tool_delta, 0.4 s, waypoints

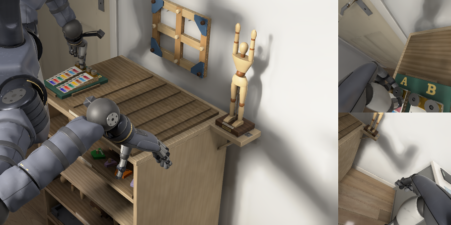R -40 852 1114, 0 100 0, 84 0 55, 96, tips 15 -12 123, 21 106 124, 4 106 125, -13 107 122, -28 104 102. L -308 1032 2018, 0 100 0, 0 0 -100, 9, tips 15 -29 125, 15 -62 126, 6 -43 74, -10 -40 66, -21 -39 60. Base. Camera 1109, 2 53 85, 100 -4 0

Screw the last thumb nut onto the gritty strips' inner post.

R500500500 L501498500501500540491t502478493i503519492m500500495r500500495l501500497 B500500500
